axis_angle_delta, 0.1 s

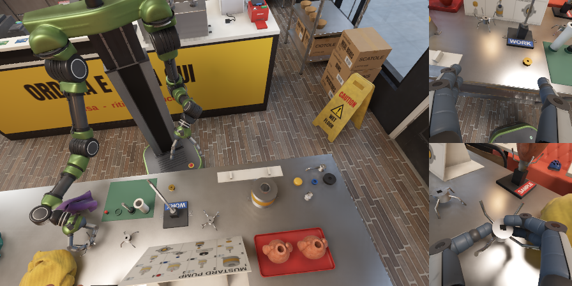R 690 -420 856, 83 24 -50, 39 -90 21, 20, tips 0 -20 129, 12 13 128, -12 22 131. L 466 118 912, 76 -21 -61, -26 -97 1, 126, tips 0 75 145, 12 -74 146, -12 -74 146. Base. Camera 1073 107 1830, -55 15 -82, 38 92 -8

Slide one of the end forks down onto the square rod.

right position: 0.0 0.1 0.7; rotation: 0.82 -0.44 0.37 0.1; gripper: 0.8; thumb: 0.0 0.1 0.0; index: 0.0 0.3 0.1; middle: 0.0 -0.6 -0.3
left position: 0.0 0.0 0.0; thumb: 0.0 0.0 0.0; index: 0.0 0.0 0.0; middle: 0.0 0.0 0.0
base: 0.0 0.0 0.0
